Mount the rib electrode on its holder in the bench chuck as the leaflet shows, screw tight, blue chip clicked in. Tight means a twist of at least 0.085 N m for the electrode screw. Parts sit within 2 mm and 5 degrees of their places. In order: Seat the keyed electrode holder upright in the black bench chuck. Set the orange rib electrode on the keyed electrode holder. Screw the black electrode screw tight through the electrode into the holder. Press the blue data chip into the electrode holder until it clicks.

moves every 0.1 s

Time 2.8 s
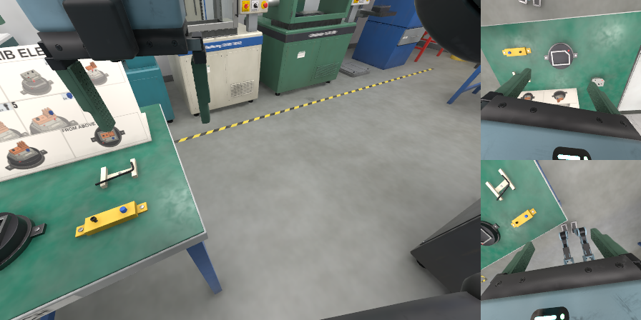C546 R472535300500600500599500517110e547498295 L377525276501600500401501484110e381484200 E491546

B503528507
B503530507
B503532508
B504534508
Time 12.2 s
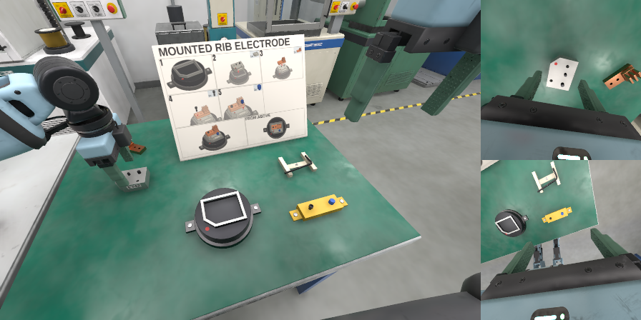C546 R553535307499600500599501517110e618512283 L430585322500600500473500596072e381541263 E492546

R541500503e524512481
R531500502
R521500501
R511500501
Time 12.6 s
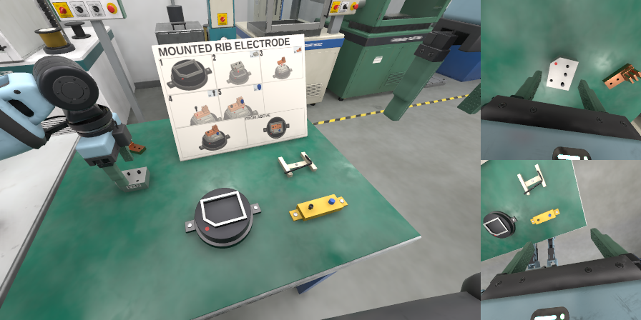C546 R565535308500600500599500517110e626517277 L430585322500600500473500596072e381541264 E492546

hold
hold
hold
L500508500
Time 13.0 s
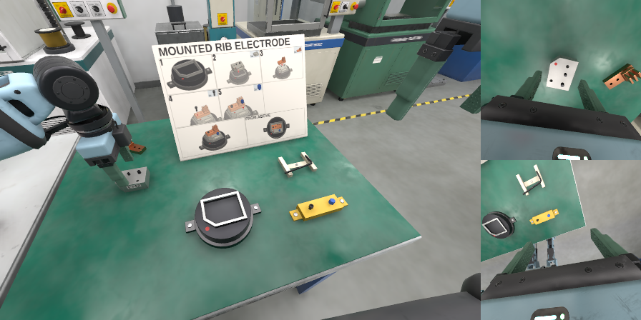C546 R566535308500600500599500517110e626517277 L430586322500600500473500596072e381541264 E492546

L500516500500501500500
L499519500
L499517500
L500511500
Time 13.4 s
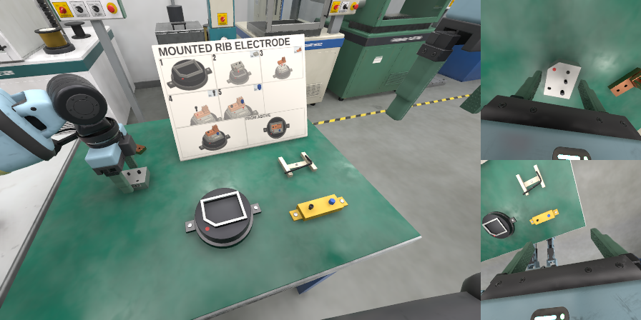C546 R566535308500600500599500517110e626517277 L430593322500600500474500597072e380544263 E492546

L500507500
L500503500
hold
L500500500500500500460
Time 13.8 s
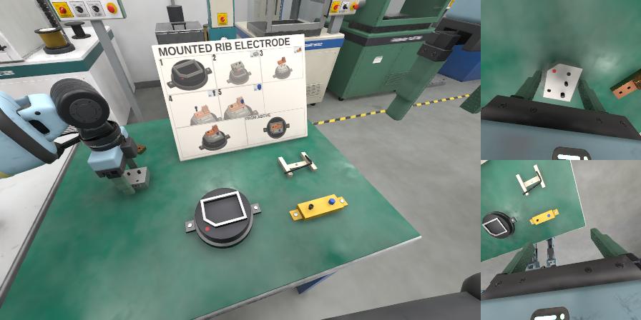C546 R566535308500600500599500517110e626517277 L430594322500600500474500597071e380545263 E492546

L500500500500500500460
L500500500500500500460
L500500500500500500490
L500500500500500500490
L500500500500500500490
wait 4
L500491500e499492499
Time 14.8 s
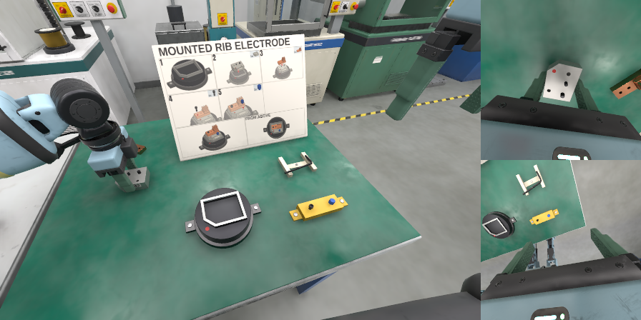C546 R566535308500600500599500517110e626517277 L430594322500600500474500597054e380545263 E492546

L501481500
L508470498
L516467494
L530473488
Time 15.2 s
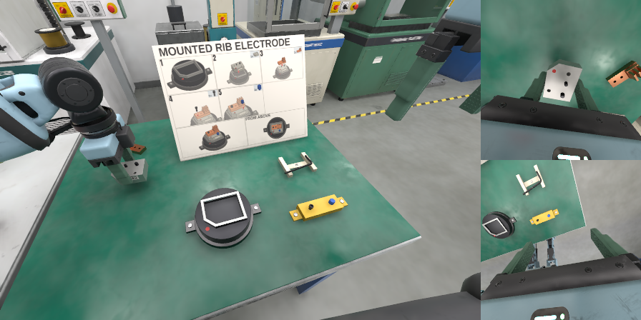C546 R566535308500600500599500517110e626517277 L433584321500600500474500597054e382540264 E492546

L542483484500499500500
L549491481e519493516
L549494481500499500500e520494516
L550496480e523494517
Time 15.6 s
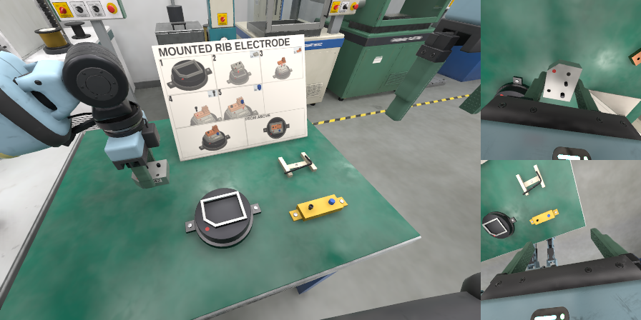C546 R566535308500600500599500517110e626517277 L452579314499600500473500596054e389537271 E492546

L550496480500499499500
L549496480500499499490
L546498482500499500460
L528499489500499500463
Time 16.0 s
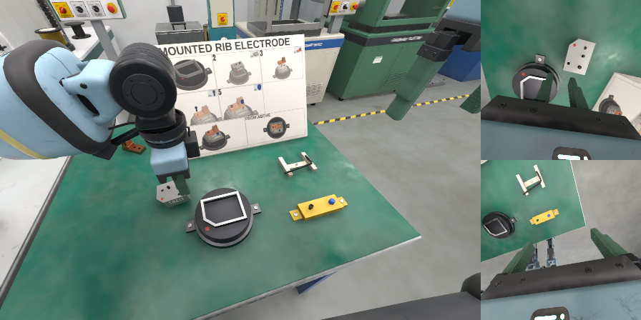C546 R566535308500600500599500517110e626517277 L473578305499600500472499596023e401535279 E492546

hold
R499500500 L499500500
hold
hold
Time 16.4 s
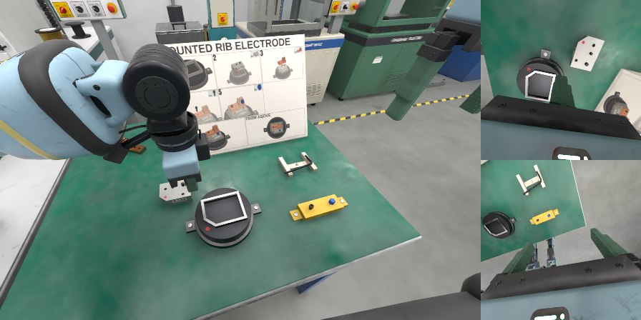C546 R566535308500600500599500517110e626517277 L475578305499600500471500596000e403535280 E492546

L492500504500500500540
L482499509500501500540
L474501514500501500540
L470503516500501500540
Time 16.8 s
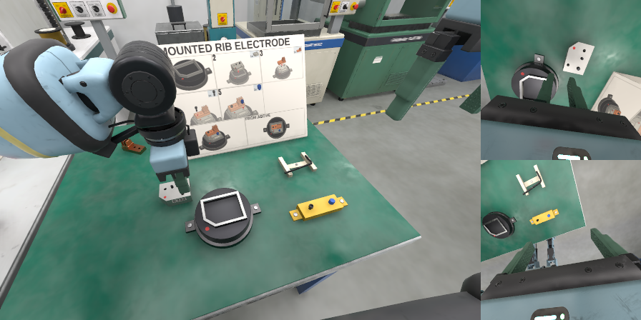C546 R566535308500600500599500517110e626517277 L469577308499600500472499596035e399536278 E492546

L474507514500501500537
L481511510
L489514506
L495514503500500500500
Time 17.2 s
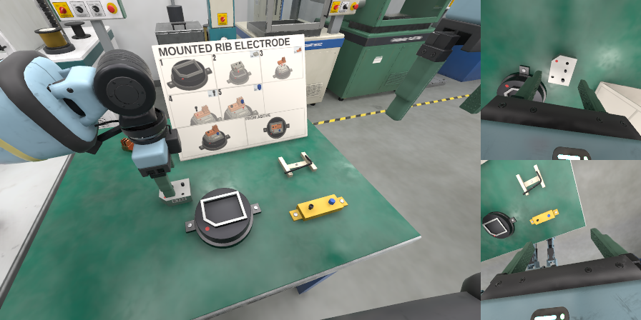C546 R566535308500600500599500517110e626517277 L460582312500600500473500596072e394539274 E492546

L498509501
L499504500
hold
hold
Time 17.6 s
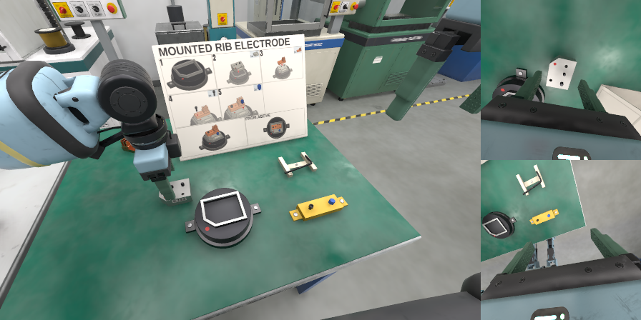C546 R566535308500600500599500517110e626517277 L460584313500600500473500596072e393541274 E492546

hold
L501509500
L502519500
L502523500
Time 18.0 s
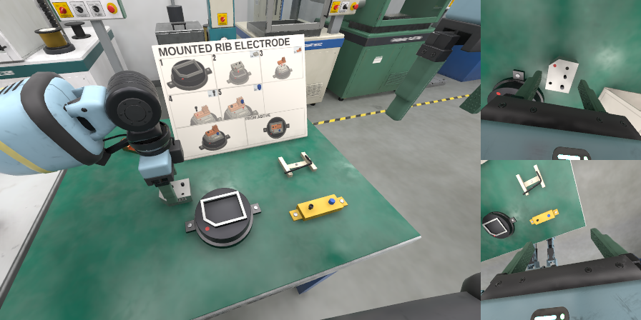C546 R566535308500600500599500517110e626517277 L460589313500600500473500596072e393543274 E492546

L501520500e500507500
L500514500
L499508500
L500504500
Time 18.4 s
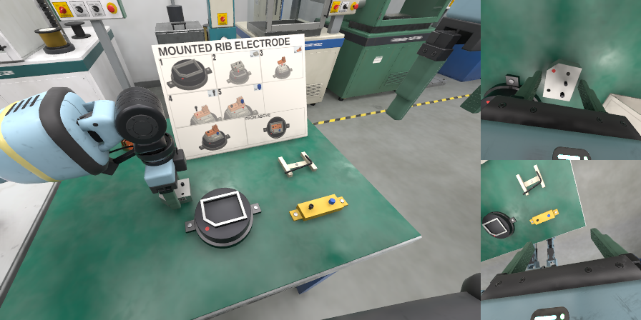C546 R566535308500600500599500517110e626517277 L460594313500600500473500596072e393545274 E492546

hold
hold
L500499500500500500460
L500499500500500500460
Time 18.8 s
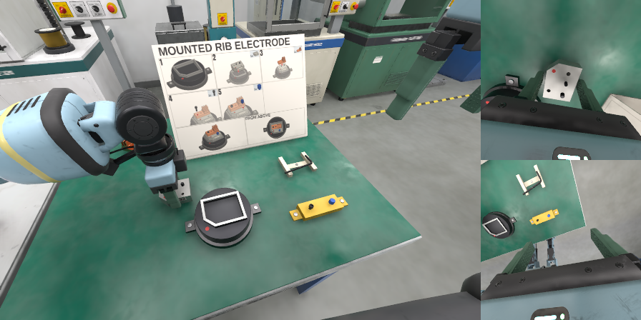C546 R566535308500600500599500517110e626517277 L460594313500600500473500596058e393545274 E492546

L500500500500500500460
L500500500500500500460
L500500500500500500490
L500500500500500500490
L500500500500500500490
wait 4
L500491500
L501480499
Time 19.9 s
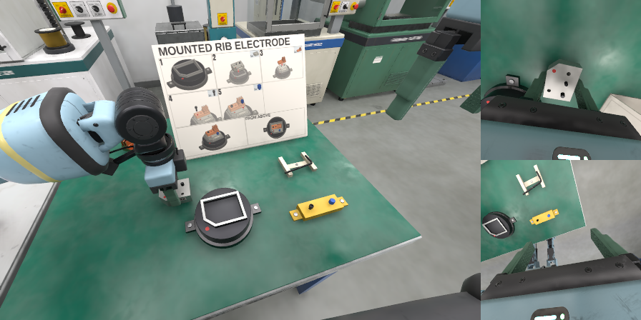C546 R566535308500600500599500517110e626517277 L460593313500600500473500596054e393545274 E492546

L508468497
L517464493500499500500
L531470486e519483511
L543480480e526486514
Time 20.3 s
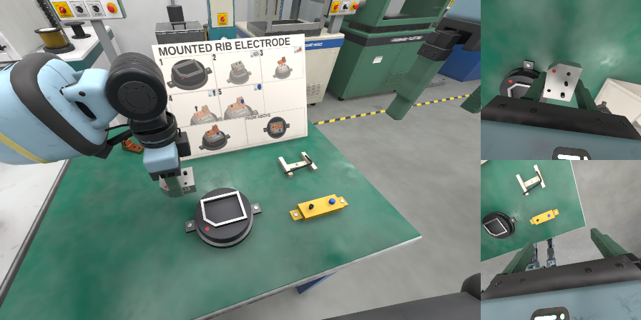C546 R566535308500600500599500517110e626517277 L467580309500600500472500596054e398538277 E492546

L548488478500499500500e534488516
L547491479
L539497481
L530502485
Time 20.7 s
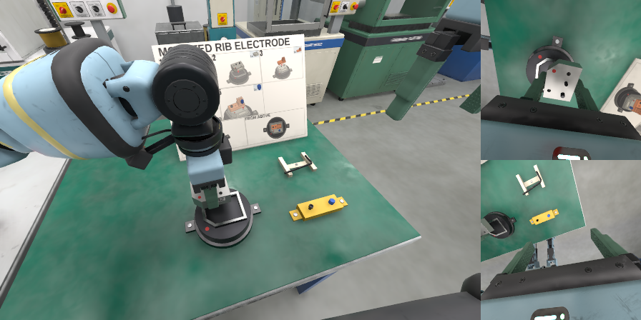C546 R566535308500600500599500517110e626517277 L486577301499600500471499596054e412535283 E492546

L519508491
L509512496
L503509499500499499500
hold
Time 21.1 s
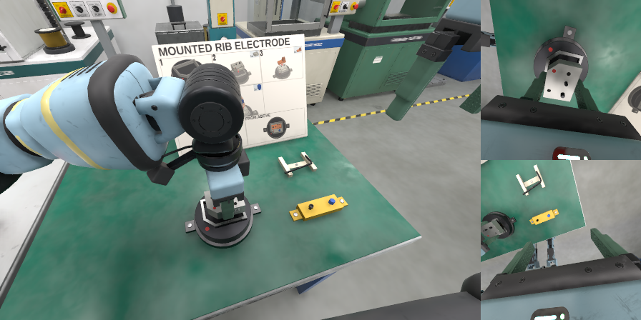C546 R566535308500600500599500517110e626517277 L492581298500600500470500595054e416537285 E492546

hold
hold
hold
L499501500
L498502499
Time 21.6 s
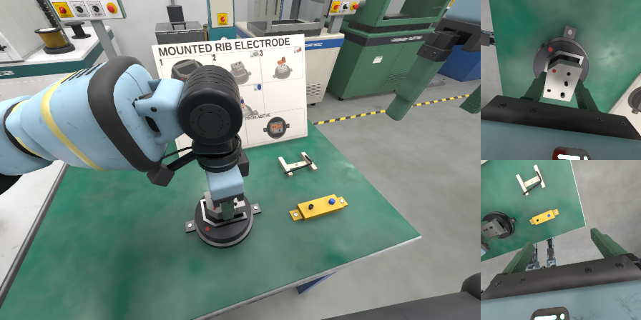C546 R566535308500600500599500517110e626517277 L491582298500600500470500595054e416537285 E492546

L497503499500501500500
L497503499
L497504499
L499504499
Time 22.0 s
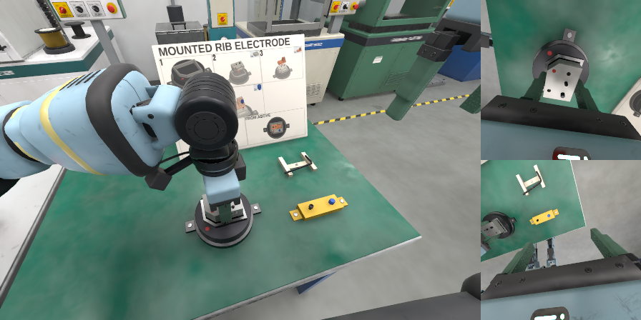C546 R566535308500600500599500517110e626517277 L490584298500600500471500596054e414538285 E492546

L500504500
L500504500
L500505500
L500506500
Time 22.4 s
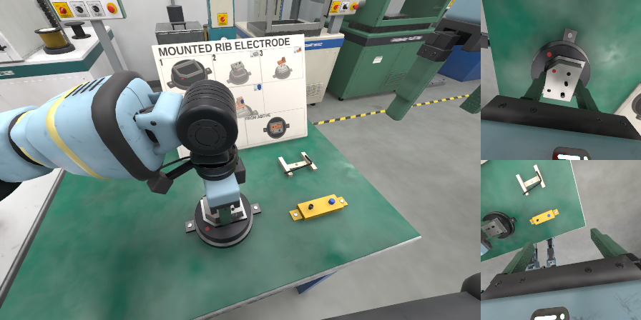C546 R566535308500600500599500517110e626517277 L490586298500600500471500596054e414540285 E492546

L500503500
hold
hold
Re501497497 L500499500500500500500
hold
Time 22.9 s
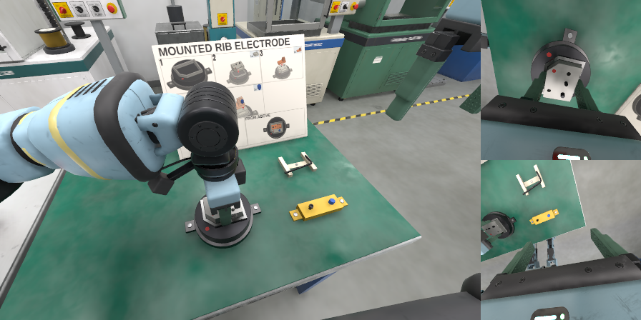C546 R566535308500600500599500517110e626516276 L490586298500600500471500596054e414540285 E492546

hold
hold
L500500500500500500512
hold
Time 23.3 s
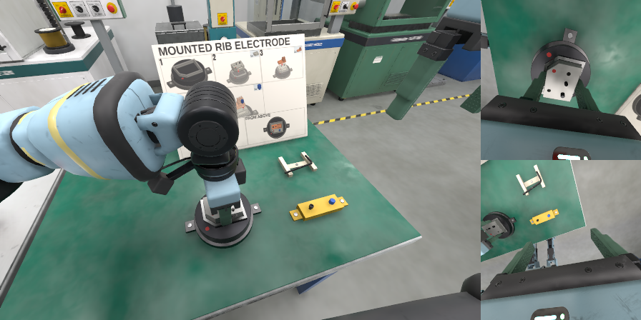C546 R566535308500600500599500517110e627516276 L490586298500600500471500596062e414540285 E492546

hold
hold
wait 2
L500491500500500499500
L498482501500498499480
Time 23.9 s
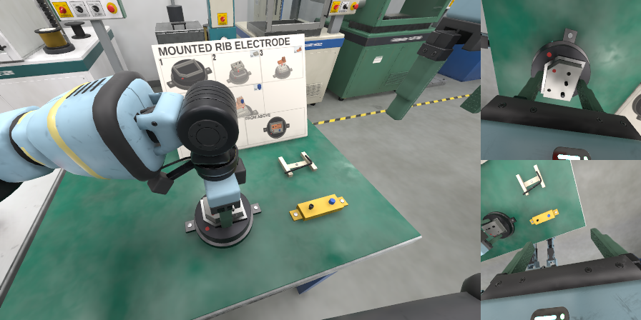C546 R566535308500600500599500517110e626516276 L490584298500600500471500596066e414539285 E492546

L490475507500491500500
L481474515500481500500
L468483527500469500500
L457495533500461501500e474495489
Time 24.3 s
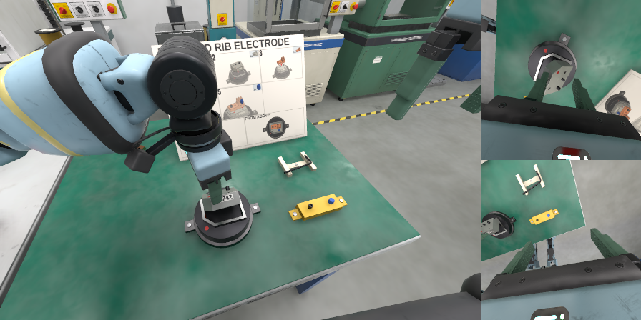C546 R566535308500600500599500517110e626516276 L484574303503600500447501585048e409534283 E492546

L451504536499458502500e474496488
L450509535499457503500
L453508533500457503500
L455502533500457502500
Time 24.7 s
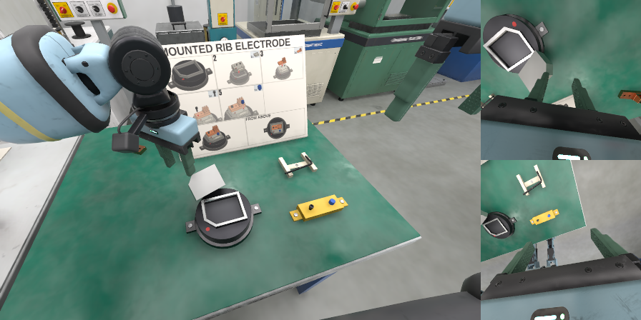C546 R566536308500600500599500517110e627516276 L465575317501600500407501538046e399534277 E492546

L457500533500458501500
L457500533500458501500
L457500532500458501500e493495495
L457500532500458501500
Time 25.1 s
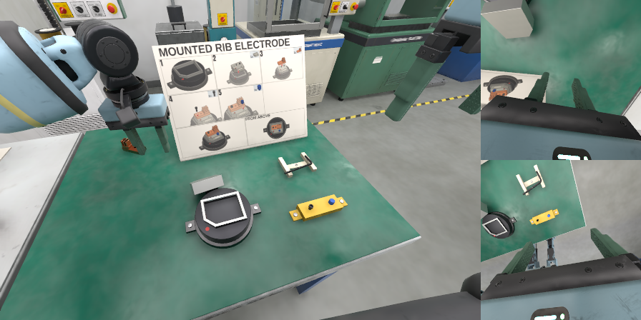C546 R566535308500600500599500517110e627516276 L446575331500600499403500476046e395534275 E492546

L457499533501458501500
L457500532501459501500
L458501531500459501500
L461503530500461501500
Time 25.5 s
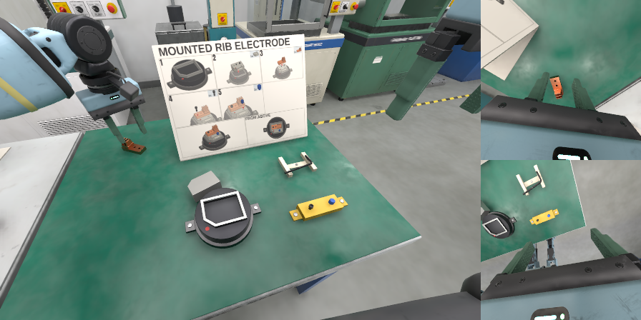C546 R566535308500600500599500517110e627516276 L428574345500600499436500424046e397533276 E492546

L469507525501469500500
L477512518501477501500e509502504
L485516512501485501500e506503503
L491517507501491501500
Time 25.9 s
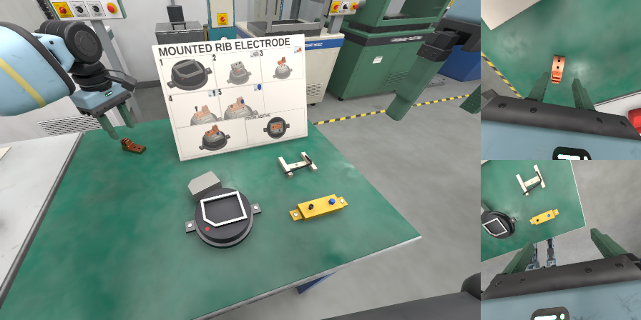C546 R566535308500600500599500517110e627516276 L417579353500600500468500405046e401534278 E492546

L496518504500496500500
L498516502500498500500
L500510501
hold
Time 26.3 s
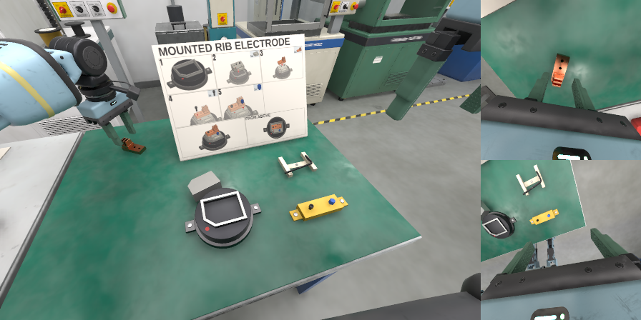C546 R566535308500600500599500517110e627516276 L416585355500600500473500404046e401537279 E492546

hold
hold
L500501499
hold
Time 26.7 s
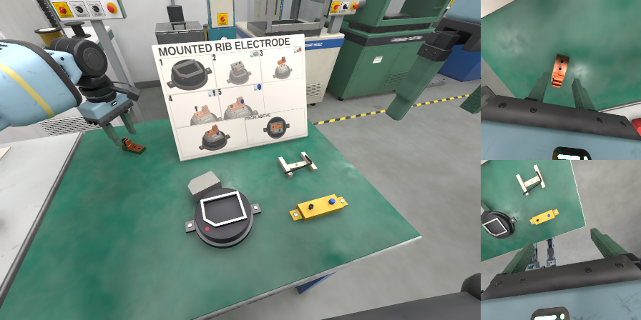C546 R566535308500600500599500517110e627516276 L416585354500600500473500404046e401538279 E492546

L500500500
hold
L500501500
L501509501500501500500
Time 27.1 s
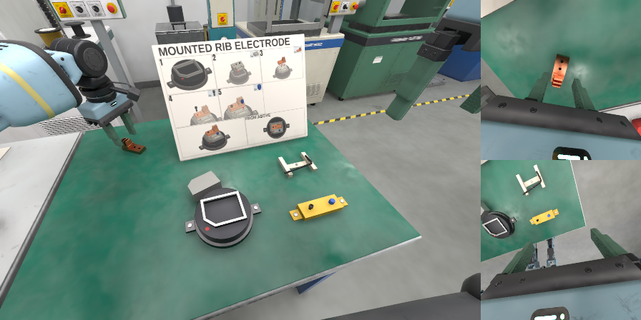C546 R566535308500600500599500517110e626516276 L416586354500600500472500404046e401538279 E492546

L501518502500502500500
L501522502500502500500
L501520502
L501515500
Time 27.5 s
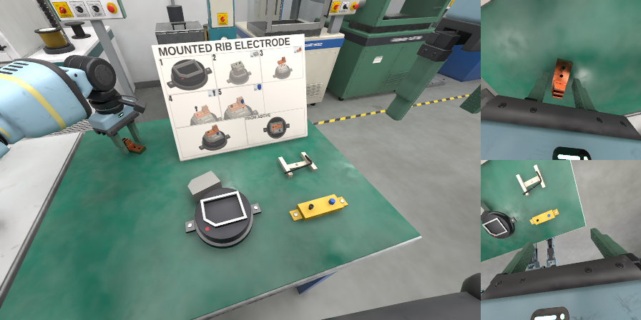C546 R566535308500600500599500517110e627516276 L416595355500600500470500405046e402542279 E492546

L500508500
L500503500
L500501500
L500500500500500500460
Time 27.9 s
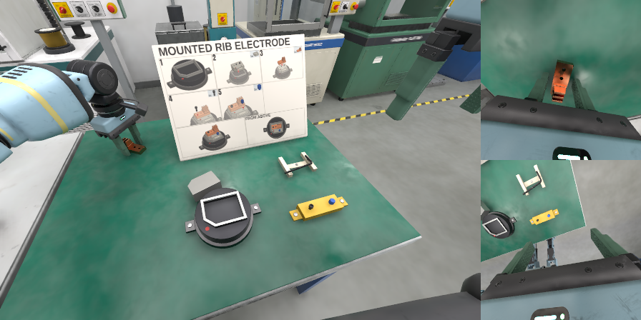C546 R566535308500600500599500517110e627516276 L416596355500600500470500404046e401543279 E492546

L500500500500500500460
L500500500500500500461
hold
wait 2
L500490500
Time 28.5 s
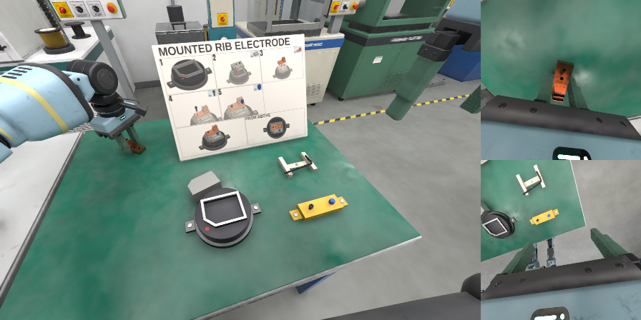C546 R566535308500600500599500517110e627516276 L416596355500600500470500404028e401543279 E492546

L500478500
L502463499500502500500
L507456495500506500500e500475499
L521460486500519500500
